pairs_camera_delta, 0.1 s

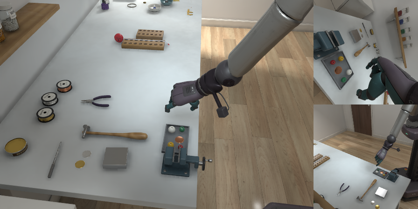R 80 16 971, -5 39 92, -99 8 -9, 47, tips 15 4 123, 15 89 124, 6 44 74, -10 40 66, -21 39 59. Camera 748, 0 -77 -64

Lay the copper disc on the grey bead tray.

position x=+1 y=-7 z=+0 rotation rx=+1.7 ry=-0.3 rz=+0.3 grip=+1 thumb thumb_x=+0 thumb_y=+0 thumb_z=+0 index index_x=+0 index_y=+0 index_z=+0 middle middle_x=+0 middle_y=+0 middle_z=-1 ring ring_x=+0 ring_y=+0 ring_z=-1 little little_x=+0 little_y=+0 little_z=+0
